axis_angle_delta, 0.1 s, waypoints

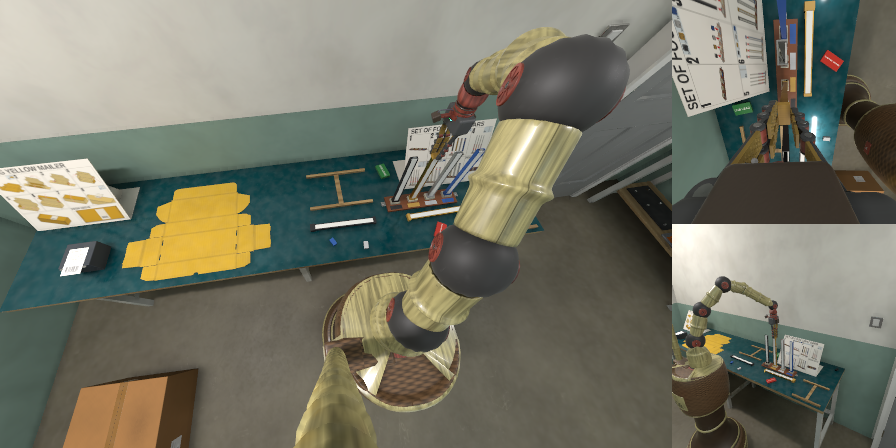R 576 -292 1081, 1 0 -100, -100 -1 -1, 19. Base. Head -9 64. Camera 33 181 1723, 43 -7 -90, -15 -99 0

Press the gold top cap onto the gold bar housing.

position: -0.3 0.2 -2.2; rotation: 0.32 0.95 0.03 0.6; gripper: 1.0
base: 0.0 0.1 0.0
head: 0.6 0.1
